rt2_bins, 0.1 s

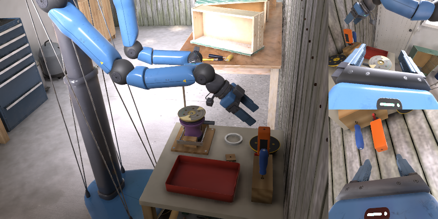R 782 -85 1085, 71 17 -68, -18 98 6, 72. L 447 126 1073, 39 -92 -2, -92 -39 0, 94. Base. Camera 1063 -1038 1720, -48 71 -51, 86 50 -11

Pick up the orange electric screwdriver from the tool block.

0 131 129 129 124 127 131 60 128 128 128 128 128 128 0 128 128 128
